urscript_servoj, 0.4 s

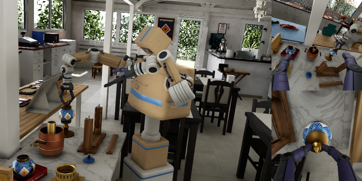R joints 110 48 -119 75 -79 16 158, 431 -450 240, -1 0 -100, 73 -68 0, 19, tips 0 -18 145, 0 17 146. L joints 90 51 -35 142 -75 -2 -112, 377 122 531, 58 -71 -40, -61 -71 35, 126, tips 0 75 146, 0 -74 147. Torso joints 543. Base. Camera 977 1363 792, -51 -83 -22, -86 50 8
servoj([1.9170, 0.8417, -2.0746, 1.3100, -1.3870, 0.2786, 2.7602]) # right
rq_move(217) # right
set_thumb([0.000, -0.018, 0.145]) # right
set_index([0.000, 0.017, 0.146]) # right
servoj([1.5732, 0.8987, -0.6066, 2.4810, -1.3044, -0.0378, -1.9521]) # left
rq_move(0) # left
set_thumb([0.000, 0.075, 0.146]) # left
set_index([0.000, -0.074, 0.147]) # left
set_torso([0.543])
set_base([0.000, 0.000, 0.0000])

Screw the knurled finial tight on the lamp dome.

servoj([1.9178, 0.8394, -2.0762, 1.3050, -1.3870, 0.2811, 2.7529]) # right
rq_move(198) # right
set_thumb([0.000, -0.024, 0.146]) # right
set_index([0.000, 0.023, 0.146]) # right
servoj([1.5724, 0.8984, -0.6069, 2.4803, -1.3042, -0.0383, -1.9531]) # left
set_base([0.000, 0.000, -0.0001])
